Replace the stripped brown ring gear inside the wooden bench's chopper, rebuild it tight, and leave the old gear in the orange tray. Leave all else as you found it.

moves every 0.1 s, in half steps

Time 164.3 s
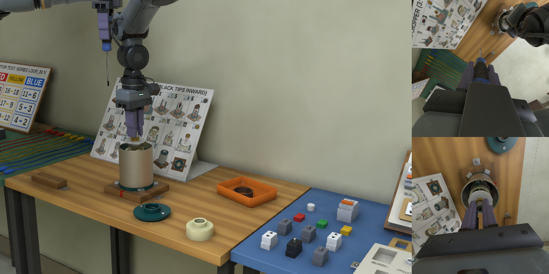C515 R450587558500600500444500417015e475486497 L427523590500600500491500400030e360439620

hold
hold
hold
hold
R502508501
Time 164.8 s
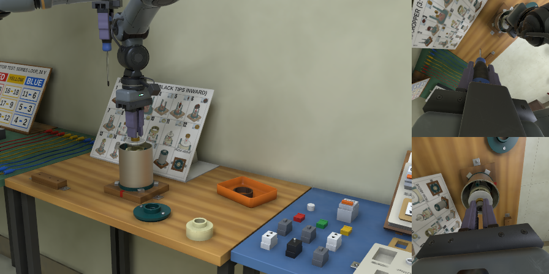C515 R451587558500600500444500417015e475486497 L427523590500600500491500400030e360439620

R503518499
R500520500
R500516500
R500516500
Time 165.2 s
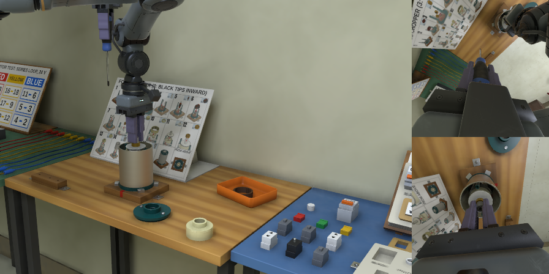C515 R451592558500600500444500417015e475489497 L427523590500600500491500400030e360439620

R500514500
R500508500
hold
hold
R500502500501500498524
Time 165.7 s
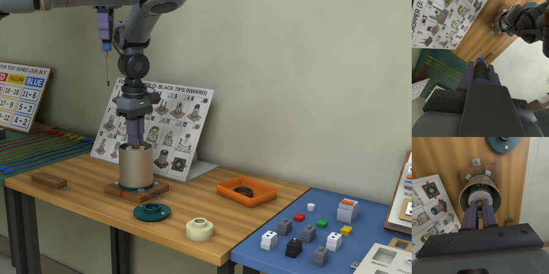C515 R451593558500600500444500417015e475490498 L427523590500600500491500400030e360439620

hold
R500502500500500500500
hold
hold
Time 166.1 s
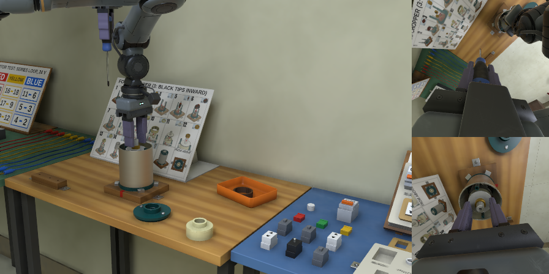C515 R451593558500600500444500417039e475490498 L427523590500600500491500400030e360439620

hold
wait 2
R504478498
R508456491500500500514
R524460466
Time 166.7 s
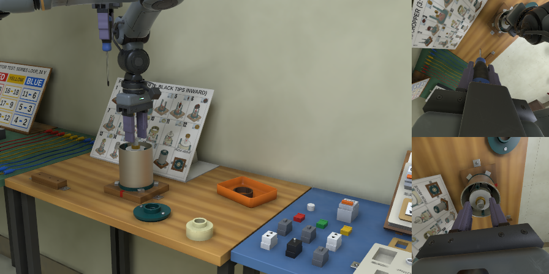C515 R451588557500600500444500417039e475487496 L427523590500600500491500400030e360439620

R540474440e523472434
R553488425e523478422
R558496421
R558500421
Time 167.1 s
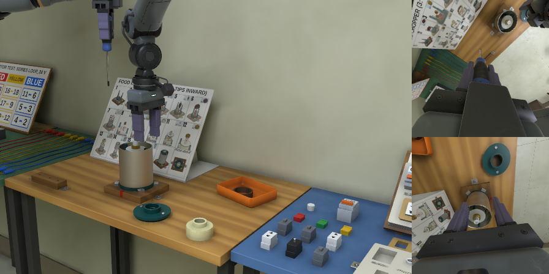C515 R462585542500600500444500417053e481483479 L427523590500600500491500400030e360439620

R557500418
R557500418
R557502418e502494416
R557502418e497494415
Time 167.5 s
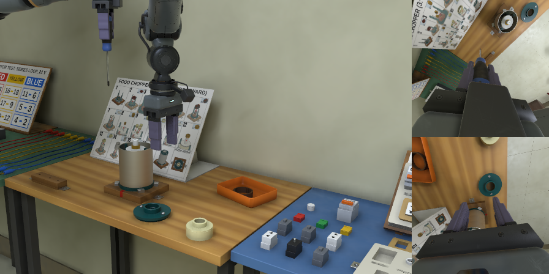C515 R475585524500600500444500417053e482482459 L427523590500600500491500400030e360439620

R559502419e493498417
R559508419
R555518421
R551538428
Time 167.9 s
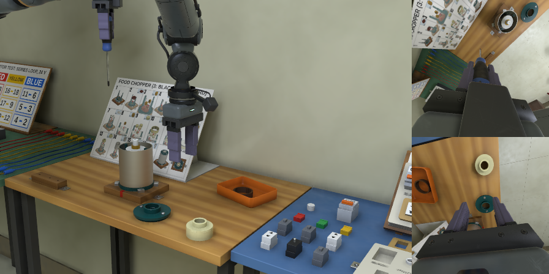C515 R487587506500600500444500417053e480483441 L427523590500600500491500400030e360439620

R545556436e491542454
R534572451e495550471
R524582466e499556487
R514574483
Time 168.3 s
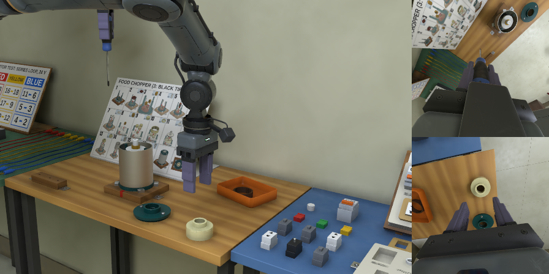C515 R495602495499600500444500417053e479494434 L427523590500600500491500400030e360439620

R505556492
R503528499
hold
R500500500
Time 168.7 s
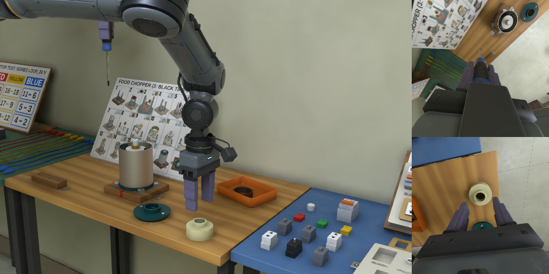C515 R496610493500600500444500417053e479498435 L427523590500600500491500400030e359439620

hold
R500504500
R502518501
R503534499498502499500
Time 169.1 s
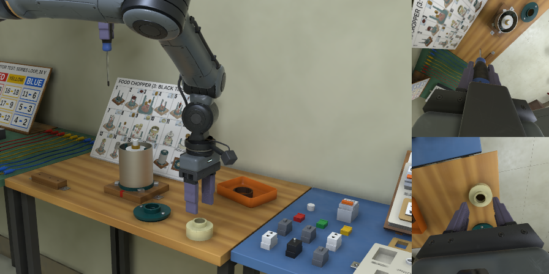C515 R496613493500600500443500418053e480499436 L427523590500600500491500400030e359439620

R500544500
R498542499
R498532499
R500522500
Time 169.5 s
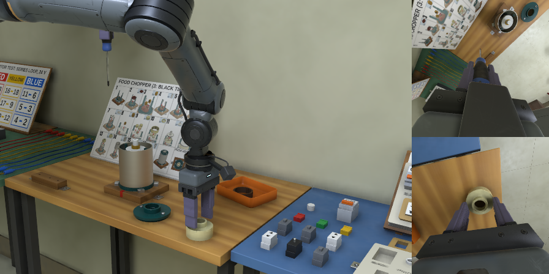C515 R496621493500600499443500418053e480503439 L427523590500600500491500400030e359439620

R502510501
hold
hold
R500500500500500500468
hold
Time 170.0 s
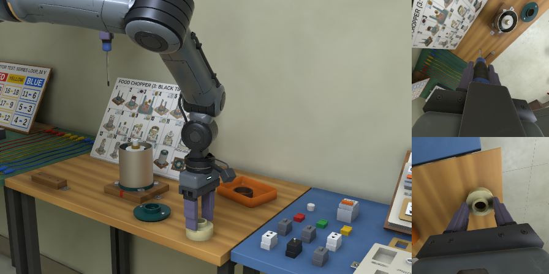C515 R496622493500600500443500418053e480504440 L427523590500600500491500400030e359439620

hold
hold
hold
hold
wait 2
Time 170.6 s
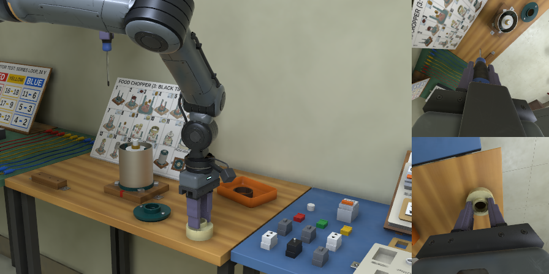C515 R496622493500600500443500418033e480504440 L427523590500600500491500400030e359439620

R500484500
R500462500
R501434498
R500412500e496454476
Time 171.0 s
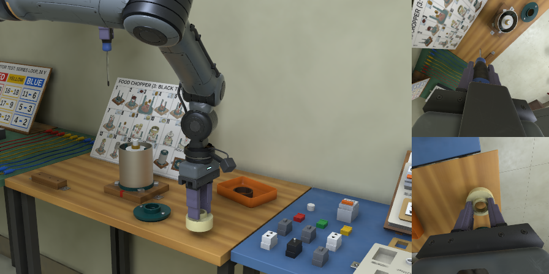C515 R496614493501600500443500418033e480500436 L427523590500600500491500400030e359439620

R496400507
R491400513
R480406528
R469414544
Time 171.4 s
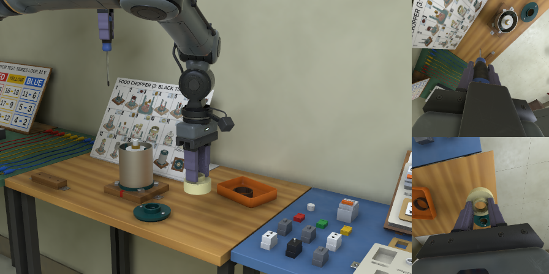C515 R494592496501600500443500418033e478491432 L427523589500600500491500400030e360439620

R460432560e510466540
R449450572e514468556
R444470580
R439488584e514482582
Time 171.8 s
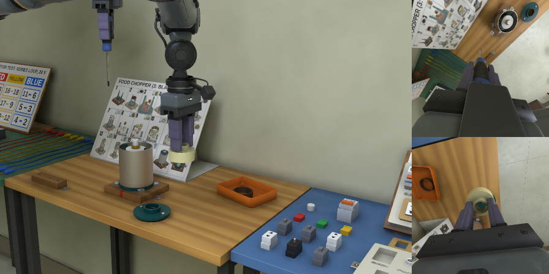C515 R484580512501600499443500418033e481485444 L427523590500600500491500400030e360439620

R438496586e509476594
R441498586e505486593
R439500584e501494588
R439500584
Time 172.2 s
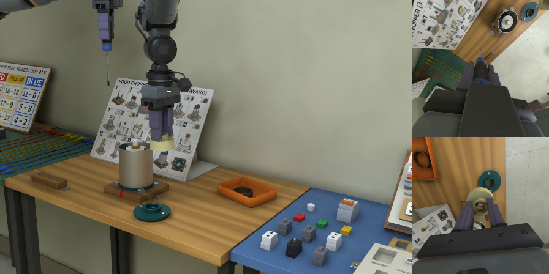C515 R470580530501600499443500418033e482481465 L427523590500600500491500400030e360439620

R441500586
R441500586502498501500
R439502584e476502594
R442508579e467482593
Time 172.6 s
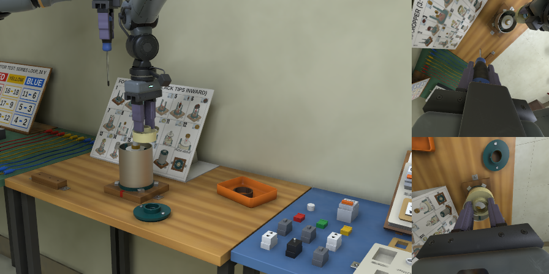C515 R457580549500600499444500417033e479482486 L427523590500600500491500400030e360439620

R461522558e472494570
R478534531e484514540
R491526511e495514516
Re502510501
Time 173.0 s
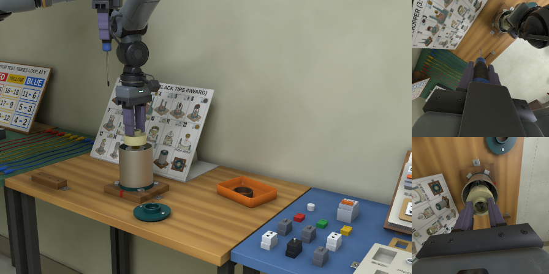C515 R450585558500600500444500417033e474483497 L427523590500600500491500400030e359439620

hold
hold
hold
R500500500
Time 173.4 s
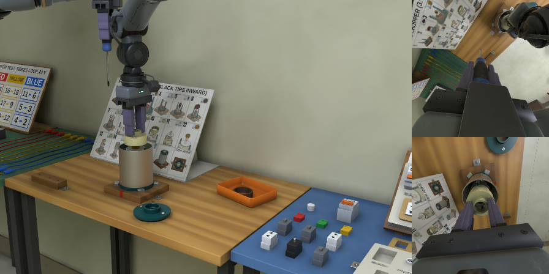C515 R451585558500600500444500417033e475484497 L427523590500600500491500400030e360439620

R502504501
R500516500
R500524500
R500526500
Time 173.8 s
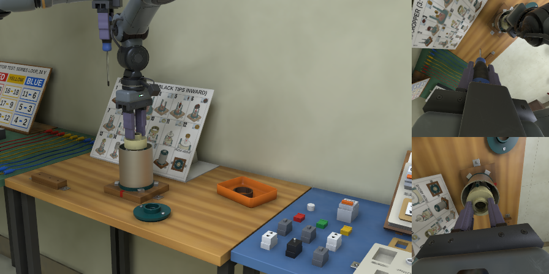C515 R451588558500600500444500417033e475486497 L427523590500600500491500400030e360439620

R500524500
R500520500
R500516500
R500514500
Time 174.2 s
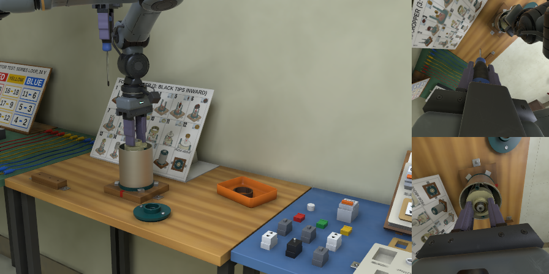C515 R451593558500600500444500417033e474489498 L427523590500600500491500400030e360439620

R500512500
hold
hold
R500502500500500500519
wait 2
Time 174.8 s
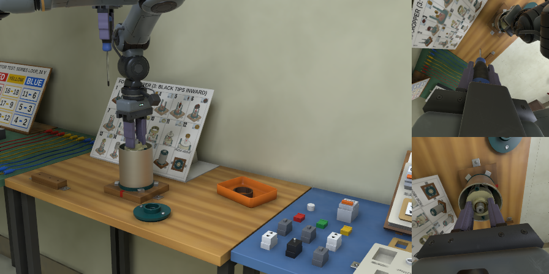C515 R451594558500600500444500417033e474490498 L427523590500600500491500400030e360439620

hold
hold
hold
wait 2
R500478500
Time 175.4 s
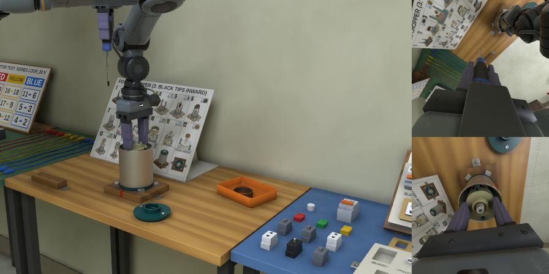C515 R451595558500600500444500417052e474490498 L427523590500600500491500400030e360439620

R503456492500500500510e503466488
R513454468
R525466442
R532484421
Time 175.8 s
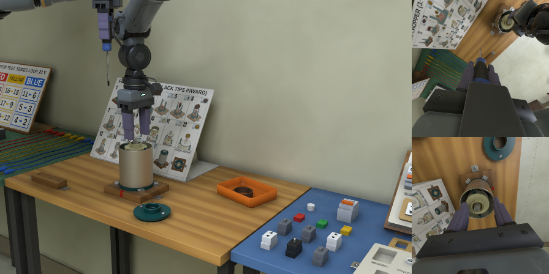C515 R453586551500600500443500417056e477483490 L427523590500600500491500400030e360439620

R536500409
R538514408e520498413
R535528411
R531548422
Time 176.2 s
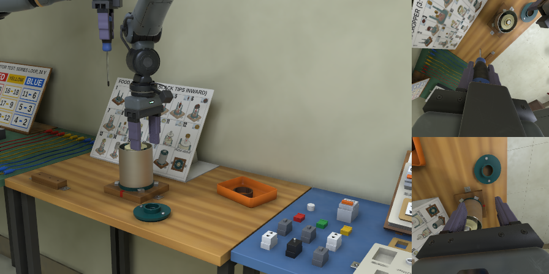C515 R461588531500600500444500417062e482483471 L427523590500600500491500400030e360439620

R526568433
R518582452
R514588471
R507578485e500560493
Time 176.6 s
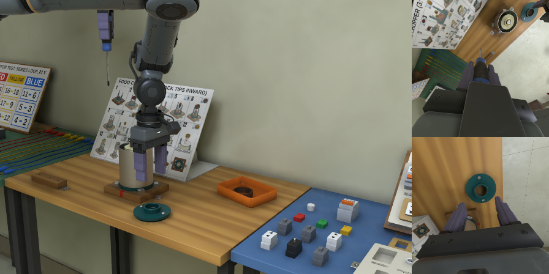C515 R466606520500600500444499417062e483494463 L427523590500600500491500400030e360439620

R503558495e499552494
R501532498e499524502
Re500506500
hold
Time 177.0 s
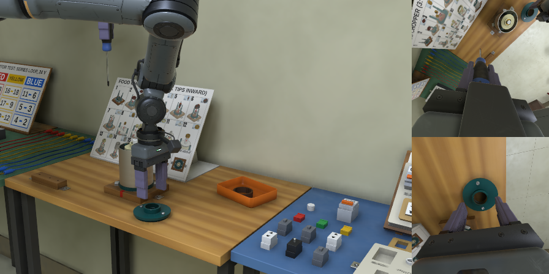C515 R466614520500600500444500417062e483501463 L427523590500600500491500400030e360439620

hold
R500518500
R499536502501498498500
R497544501
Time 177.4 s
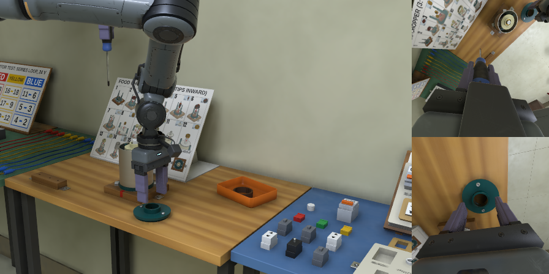C515 R466618520500600500444500417062e483503463 L427523590500600500491500400030e360439620

R498542499
R500532500
R500520500
R500510500
